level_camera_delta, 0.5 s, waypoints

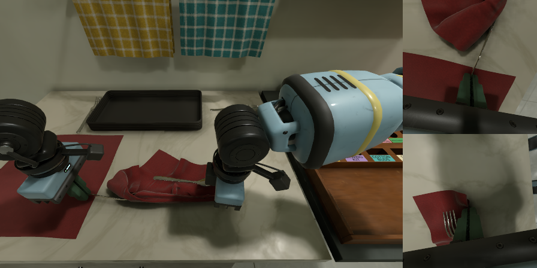R 51 389 179, -2 100 0, -13 0 -99, 2. L -278 384 187, 1 100 0, -2 0 -100, 3. Base. Head 0 45. Camera 1206, 0 71 71, 100 0 0

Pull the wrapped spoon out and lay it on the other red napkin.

R504501500500500498501 L488500499500500502501 B500500500
